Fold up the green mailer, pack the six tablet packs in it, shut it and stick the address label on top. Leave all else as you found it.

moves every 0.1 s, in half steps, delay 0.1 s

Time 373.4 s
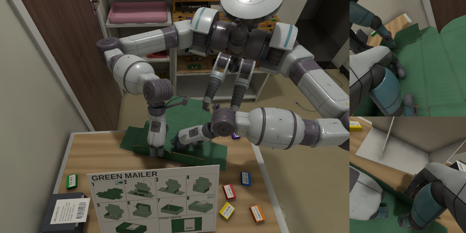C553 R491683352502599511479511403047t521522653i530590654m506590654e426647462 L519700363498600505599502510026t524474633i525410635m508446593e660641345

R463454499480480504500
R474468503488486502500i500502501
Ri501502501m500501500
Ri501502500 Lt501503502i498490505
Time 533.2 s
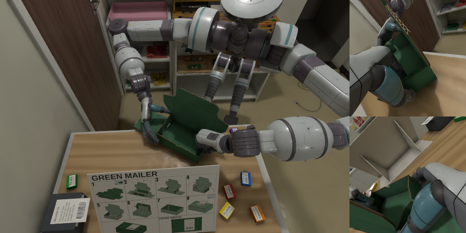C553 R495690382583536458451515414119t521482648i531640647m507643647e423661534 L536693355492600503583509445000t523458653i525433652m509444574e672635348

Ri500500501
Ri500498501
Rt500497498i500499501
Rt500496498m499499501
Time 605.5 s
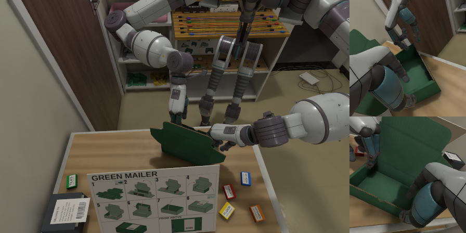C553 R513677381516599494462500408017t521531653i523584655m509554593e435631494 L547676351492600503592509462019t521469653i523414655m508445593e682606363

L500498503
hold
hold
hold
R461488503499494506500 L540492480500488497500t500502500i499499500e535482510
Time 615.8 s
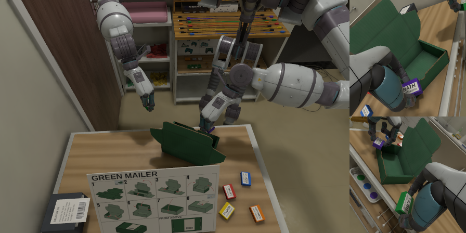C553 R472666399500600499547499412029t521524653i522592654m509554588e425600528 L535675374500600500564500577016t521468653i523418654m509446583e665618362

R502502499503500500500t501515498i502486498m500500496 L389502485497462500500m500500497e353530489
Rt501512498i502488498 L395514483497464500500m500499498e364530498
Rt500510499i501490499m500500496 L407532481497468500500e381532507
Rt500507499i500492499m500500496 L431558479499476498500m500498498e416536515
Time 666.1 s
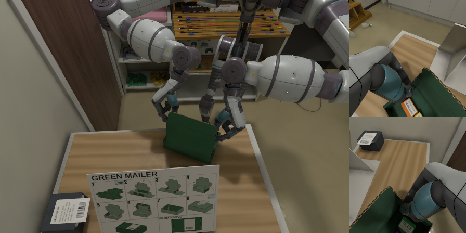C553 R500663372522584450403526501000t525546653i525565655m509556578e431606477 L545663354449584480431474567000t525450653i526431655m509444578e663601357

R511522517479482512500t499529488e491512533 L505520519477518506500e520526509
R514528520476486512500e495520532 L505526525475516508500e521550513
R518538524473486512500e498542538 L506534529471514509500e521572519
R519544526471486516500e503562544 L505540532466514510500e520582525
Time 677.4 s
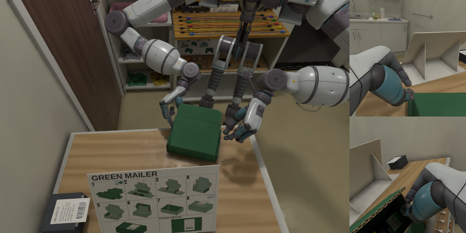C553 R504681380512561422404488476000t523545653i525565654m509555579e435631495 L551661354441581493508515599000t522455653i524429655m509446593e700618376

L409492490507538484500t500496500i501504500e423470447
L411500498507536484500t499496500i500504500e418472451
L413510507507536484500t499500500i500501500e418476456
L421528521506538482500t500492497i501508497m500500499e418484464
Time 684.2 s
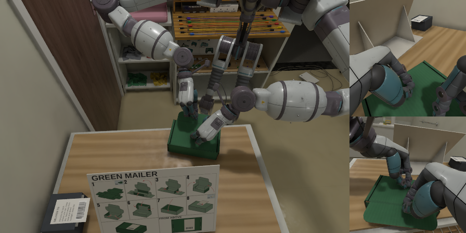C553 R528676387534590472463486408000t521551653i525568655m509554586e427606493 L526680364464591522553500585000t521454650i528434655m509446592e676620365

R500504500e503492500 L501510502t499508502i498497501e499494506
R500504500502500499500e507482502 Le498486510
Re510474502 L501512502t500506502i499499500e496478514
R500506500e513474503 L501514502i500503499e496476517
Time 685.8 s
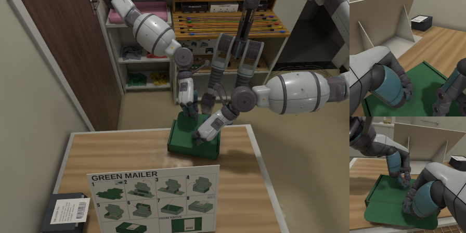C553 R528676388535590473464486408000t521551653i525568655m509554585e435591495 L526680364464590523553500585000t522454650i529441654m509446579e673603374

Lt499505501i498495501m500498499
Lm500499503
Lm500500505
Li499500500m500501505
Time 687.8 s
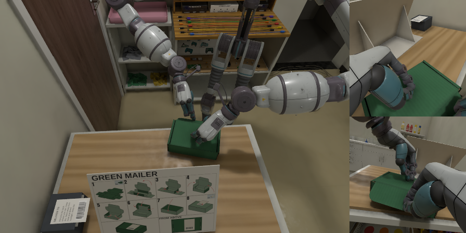C553 R526688395534581451483454413000t520554652i525566654m509555581e437609517 L526679364464590523553500585000t520453649i526440653m509444577e673603374

R502502512483502504500m500501498 Lt504480493i506522489m500500501
R513482547481502502500t505528488i506473487e503508547 L501508494i505523489
R522452565478502502500m500501499e497494557
R527424558475500505500t504523490i505476489m500501497e494486549 Lt504479493
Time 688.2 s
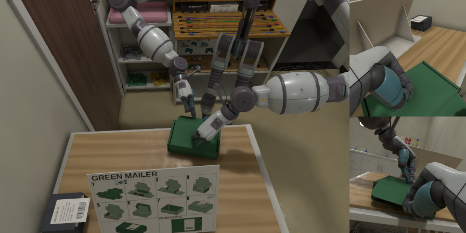C553 R528684402532575441484443419000t520554652i525567654m509556579e438611525 L526679364464590523553500585000t520453649i526441653m509444578e673603375

R522406536475500505500t503515493i504483493e492482538 Lt504480493i505522489
R513398515477500503500t502508496i502491497m500501497e490478529 L502506496t503487496i503515493m500499497
R503422500483500501500t501500499i501499500m500501497e494482518 L499494483500498500500t503495499i503508497
R500462497490500500500t500499499i499501500m500500501 L495476465500492500500t502502501i502500500m500499497
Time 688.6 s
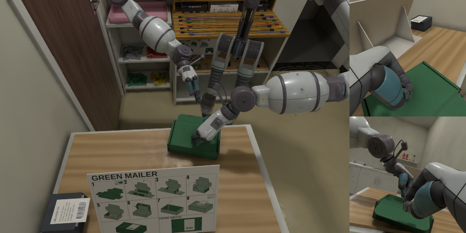C553 R531666407529566431486432428000t521552652i526567655m509557575e436607531 L526679363464590523552500585000t519453650i526440653m509443576e673602374

Rt500499499m500498505 L492462450500490500500t501508502i500495502m500500499
Rm500498507 L493464444500490500500t501507501m500502504
Rt500502500i500498500m500498506 L496486441499490498500t500504500i499498500m500502507e487484490
R500500500t500496501i499504501m500499508 L496510441499488498500t501489497i502513495m500502507e482496494
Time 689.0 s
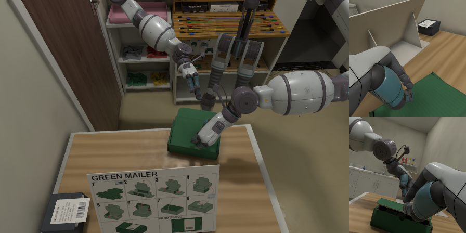C553 R531665407529565430486430429000t521551651i526568655m509555582e436607531 L525673352462590520546500589000t520460651i526436655m509444579e671599373

Rt500495501i499500501m500500511 L494530443500488500500t503477492i504524489
Rt501498501i500498500 L495540447498488501500t503476491i504520489m500500499
Rt500500501 L499554467500490500500t503484494i502512493m500500496
Ri500497500 L501564492499490498500t503493498i503505498
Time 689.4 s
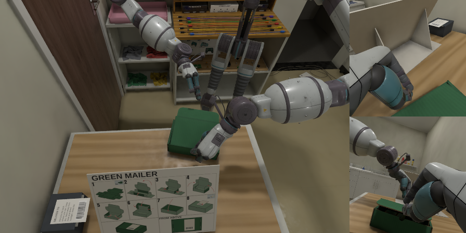C553 R531665406529565430486430429000t521548653i525568656m509555592e436607531 L524680342461590517540499592000t519454649i526442653m509445581e667602373

Rt500502500i500498500 L500548503497492500500t502501501i502498501m500500497e490532510
Lt501507502i501493503m500499497
Rt502511496i502487495m500499498 L500504500498498501500i499494502m500499501
Rt503522491i504475489m500499496 L501502502t501503500i499498500m500500504
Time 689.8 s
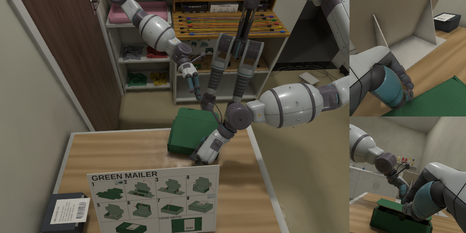C553 R531664406529565430486430430000t521549653i526565655m509555592e436607531 L524686342460591515536500593000t520458651i527435656m509444577e666606374

Ri504477490 Lt502489497i502514494m500501506
Rt502513495i502486495m500500496 Lt503478493i504523489m500501503
Rt502505498i502494498m500500496 Lt503477492i503520489m500500499
R499512496491500502500t501499500i501500500m500500496 L501502504t502485495i502511494m500500496
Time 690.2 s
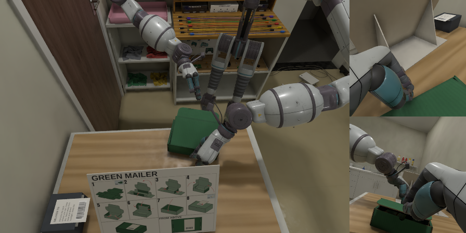C553 R531665407529565430486430429000t520550652i526564655m509554587e436607531 L524686342461591515536500593000t519454650i526442653m509445582e666606374

R498530491478500505500t501499500m500500496 L501500507t502494498i503505498
R500544490468500505500 L503500510t501503500i499498500m500499497
R500548490465498505500m500501499 L503500510t500508502i494492503m500499498
R500536484474498503500m500501501 L502500512500498500500t500508502m500500501
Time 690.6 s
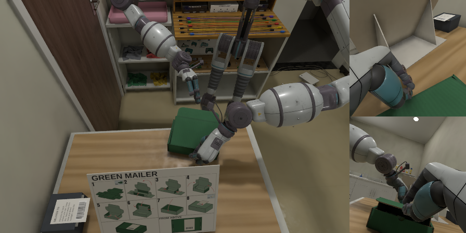C553 R530671404528552419489418443000t521548652i526565655m509554583e440616530 L524686344460591515536500593000t520454650i528438654m509444578e667607375

R498520476e510522474 L502500512t501505501i499498500m500501504
R496504470 L502500509t502491497i502513494m500501506
R494502474m500500501 Lt503478493i504524489m500500503
R496504483t500503499i500497499 Lt503477492i503521489m500499499
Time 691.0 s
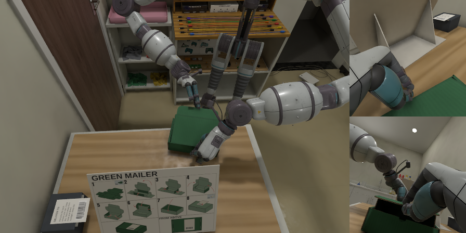C553 R530673399528548417490415448000t521547652i526565655m509555584e441619526 L525686345460591515535500594000t520454650i527442653m509445583e668608375

R497506487t500505499i500496499m500499502 Lt503486495i502513493m500500496
R498498488t500506499m500499503 Lt503495498i503506497m500500497
R497484487503500500500i500496499 Lt502503501i502500500m500500497
R496468483506500501500 Lt502509502i502495502m500499497
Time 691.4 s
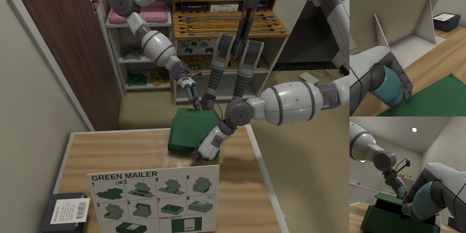C553 R529673398528549417490416447000t521548653i526563655m509554587e441619525 L525686345460591515535500594000t519451649i527439654m509445579e668608375

R496458480 Lt501509502m500499500
R495454475506500501500t500507499i500496499 Lt501502500i501504498m500500504
R496460473509500498500e490476488 Lt502489496i503518492m500501505
R494466471510500497500 Lt503480492i504526487m500501502
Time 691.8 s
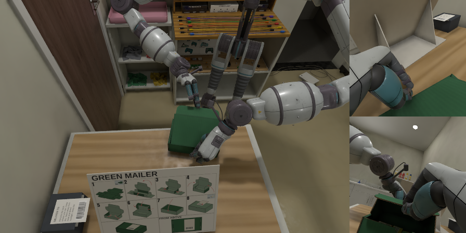C553 R529664394528552419490418443000t521549653i525563655m509554588e439615524 L525686345460591515535500594000t520451648i532440653m509445581e668607375

R494474471510500500500 Lt502486495i499518491m500499497
R495490475513500500500 Lt503497499i497506497m500500497
R495506478516502497500 Lt506505502i503501500m500500497
R496512483513502497500 Lt505512504i502494503m500499497
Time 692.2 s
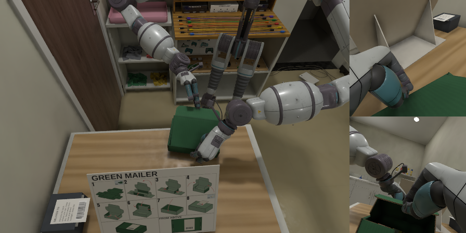C553 R528662390529558424488424437000t521550653i525563655m509554588e438612522 L525685345460591515535500594000t516446646i529441653m509445578e667607375

Lt504514504i499493503m500499499
R498504494503500500500 Lt503513504m500500503
Lt502508503i499500500m500501506
Rt501505498m500500501 Lt503494499i501514495m500501506
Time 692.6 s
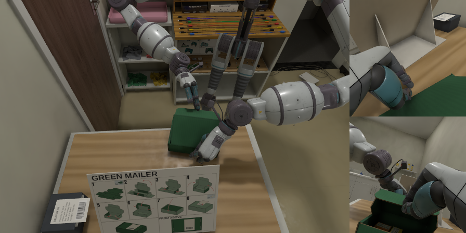C553 R528663389529561426488426434000t521549654i525563655m509554588e438611521 L525685345460591515535500593000t518454649i528435656m509444580e668607375

L498506504t504482494i503525488m500501503
R498506494503500500500 Lt504480492i503525487m500500498
R494518492510498500500 Lt504489496i502516492m500500496
R491530489513498497500t501507498i501495498 Lt504497499i504507497
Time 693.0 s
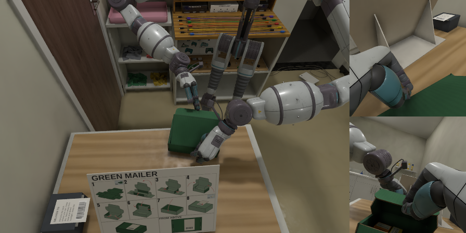C553 R528664389530562427488427433000t521548653i525562654m509554588e438611521 L525686346460591515535500594000t517450648i526441653m509445581e668607375

R495534488507498499500 Lt503504501i502500500m500500497
R503534487497500500500 Lt503510502i502494502m500499497
R502528483491500502500t501508498e512524483 Lm500499500
R498526476490500503500t502509497i501494498m500500499 Lm500500504
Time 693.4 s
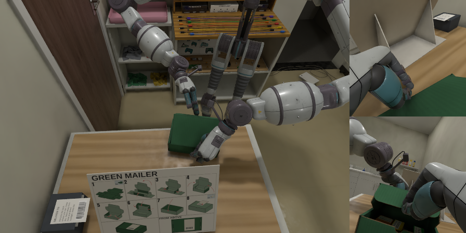C553 R528670387530562428488427432000t520548653i525563654m509554588e439614519 L525686345460591515535500594000t519453649i528435655m509444578e668607375

R497518471488500502500t502510497i501493498 Lt502499501i501507498m500501506
R497516471486500501500t502511497i501492498m500500498 Lt503488497i503519492
R496512473486500501500t502512497i501491497 Lt504479493i504527487m500500501
R496508480487500503500i501492497 Lt503485494i498517491m500500496
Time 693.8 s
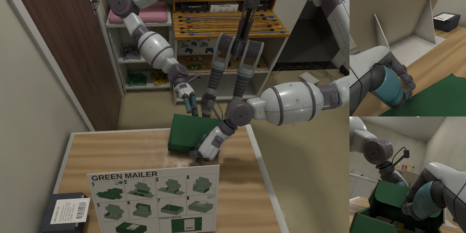C553 R527672381530556423490421439000t520548654i525562654m509554587e442619516 L525686346460591515535500593000t519448648i533445652m509445583e668607375

R502502509t502510497i501494498m500500499 Lt502496499i496505498m500500496
R507498541500502500500t501502499i500504501m500500501 Lt506503501i502501500m500500497
R512500568513500497500m500500503e486478543 Lt506510503i502494502m500499497
R512506571520500496500m500500504e483470540 Lt504511503i499492503m500499498
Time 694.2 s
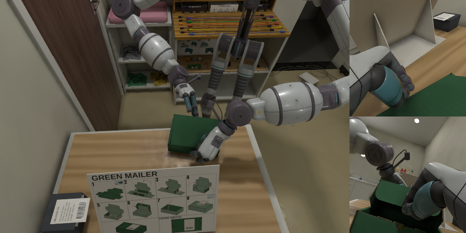C553 R528672387529556422489421439000t520547654i526563655m509554588e441618520 L525686345460591515535500594000t516450648i529442653m509445579e668608375

R508506548516500497500t501504499m500500504 Lt503510503m500500502
Ri500502500 Lt502505502i499499501m500501505
Lt502491498i501514495m500501506
Lt504479493i504525488m500500503
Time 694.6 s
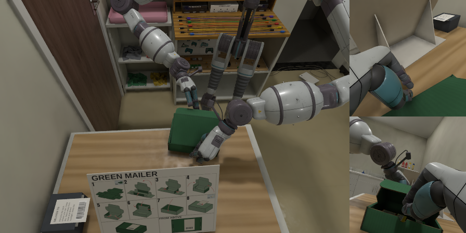C553 R529673393530561426488426434000t520547654i526563655m509554591e440616523 L525686346460591515535500594000t520454650i528439654m509445582e668607375

Lt504477491i504525487m500500499
Lt503484494i504517491m500500496
Ri500503501 Lt504491497i504509496
Rt501503499 Lt503499499i503502499m500500497
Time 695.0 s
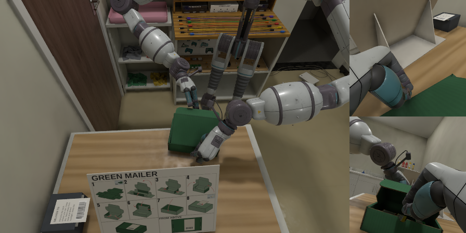C553 R529673393530561426488426434000t520547654i526563655m509554591e440616523 L525686346460591515535500594000t517452649i526441653m509445580e668608375

Lt502507502i502495502m500499497
R500502500t501505498i500499499m500500499 Lt501508502i498494502m500499499
Rt501505499i500498499m500500498 Lm500500503
Rt501504499m500500497 Lt501499500i500504499m500501505
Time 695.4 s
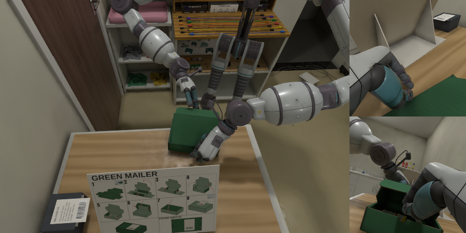C553 R529673393530561426488426434000t520548653i526563655m509554590e440616523 L525686345460591515535500594000t520457650i528435655m509445579e668607375

Rt501503499i500502500 Lt502486496i502517493m500501505
Rt501503499i500503501m499500500 Lt504476491i504527487m500500501
Rm500500502 Lt503480493i502520490m500499497
Ri500502500 Lt502489496i500511495m500500496
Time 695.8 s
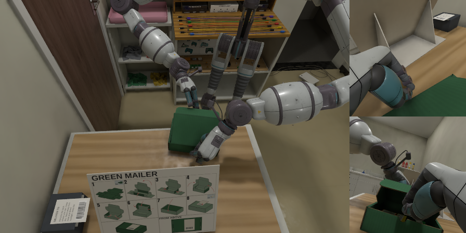C553 R529673393530561426488426434000t520548653i526565655m508554589e440616523 L525686346460591515535500594000t517452649i526442653m509445582e668608375

Rt501505499i500499499m500500499 Lt504497499i503504499m500500497
R502496512503500500500t501504499m500500497 Lt503504501i501497501m500499497
R504484533504498499500t501503499i500502500m500500498 Lt501508502i495492502
R506466542507498499500t501502499m500500501 Lm500500502
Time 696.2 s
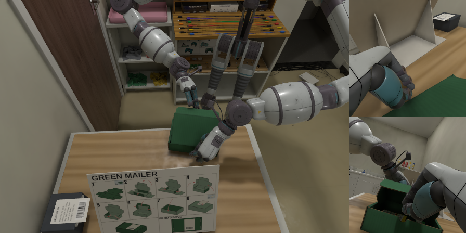C553 R529672396530562427489427433000t520547653i526563655m509554588e439614525 L525686345460591515535500594000t519455650i529439654m509444577e668608375

R503446526509496498500 Lt501500501i499501500m500501505
R497436497509496498500t501503499e481456502 Lt502487496i502515494m500501506
R492444468509496498500t501504499e483460483 Lt504476491i504526487m500500502
R489468452507496499500m500500499 Lt503479492i502521489m500499498
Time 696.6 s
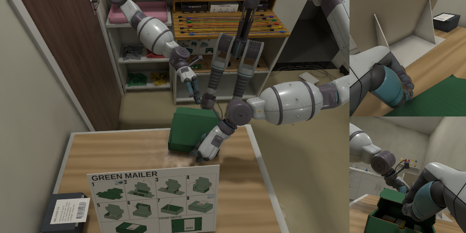C553 R529661397532565432489431429000t520547653i527563655m509554590e436606527 L525686346460591515535500594000t519453650i529442653m509445583e668608375

R489498452507498499500 Lt503488496i501512494m500500496
R492522465503498500500 Lt504495498i503505498m500500497
R494532484496500501500 Lt502504501i499497501m500499497
R499532496488500502500 Lt501509502i494491503m500499497
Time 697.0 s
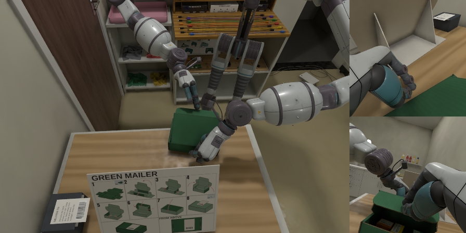C553 R527663390534567433490432427000t520547653i527563655m509554589e436608522 L525686346460591515535500594000t519452649i531441653m509444579e668608375

R499528498483500501500t500503499 Lm500500501
R500526497481500502500 Lt501500501i499501500m500501505
R499526496483500501500e513528497 Lt502487497i502515494m500501506
R499524496484500503500 Lt504476492i504526488m500501503
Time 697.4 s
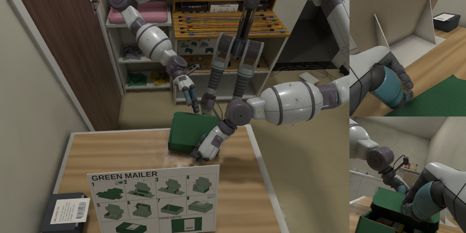C553 R527668390533559426491424435000t520547653i527563655m509554589e439614523 L525686346460591515535500594000t520454651i529440654m509445582e668608375

R499520493486500501500m500500499 Lt503479492i502521489m500500498
R501518494488500502500 L500486497t503488496i501513494m500500496
Ri500503501 L501460494500498500500t504496498i503506498
L501438502500496500500t502503501i499498501m500499497
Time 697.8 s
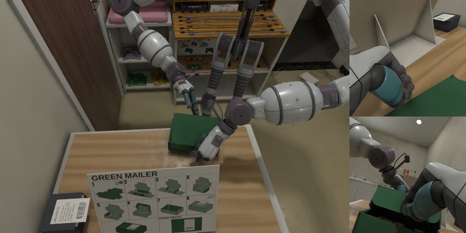C553 R527671388532554422493419441000t520547653i527563655m509554588e441618522 L525683345460590515535500594000t519450649i534444652m509445579e668606375

Ri500503500 L506438526500496500500t501509502i493491503e515474493
Rt501512496i501492496 L508454550502496499500t501507502m500500501e516482497
Rt503522491i503481491m500501498 L509464558500496500500t501501500i499500500m500501505e516492500
Rt504527489i504477489m500500496 L509480552500496500500t502487496i502514494m500501505
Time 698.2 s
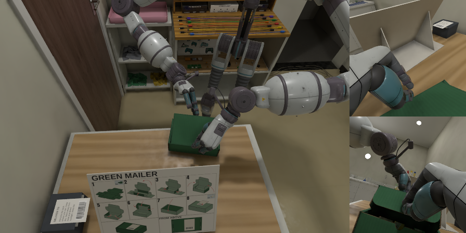C553 R527671388532554422493419442000t520550652i532560654m509554587e441618522 L526672353459590513532500595000t520458651i528436655m509445580e671603374

Rt504527489 L507502543t503475491i504525488m500500502
Rt506520492m500500496 L503512529t503477491i503523488m500500499
Ri503482490m500500496 L500510513t503484494i502515492m500500496
Rt510516494i504484492m500500496 Lt504492497i504508496
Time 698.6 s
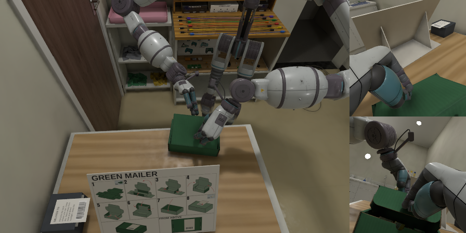C553 R527671388532554422493419441000t512561648i527555651m509555583e441618522 L527673359459590513531501595000t517452649i526442653m509445581e673605375

Rt509510496i503491496m500500496 Lt503500500i503501500m500500497
Rt508503500i503498500 Lt502508501i501494502m500499497
Rt506495502i499506503m500500497 Lt501508502i498494502m500499500
Rt503491503i496511504m500501497 Lt501504501i499499500m500500504
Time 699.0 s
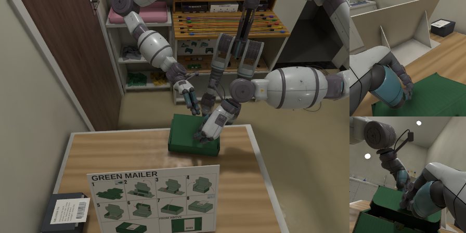C553 R527671388532554422493419441000t516561648i531556653m509555579e441618522 L527673359459591513531500595000t519454649i528436655m509444577e673605375

Rt502490503i497510503m500500502 Lt502491497i502514494m500501506
Rt504492503i500508503m500499506 Lt504479493i504525488m500501503
Rt504493502i501507502m500499507 Lt504478492i503523488m500500499
Rt504493502 Lt503487495i501515493m500500496
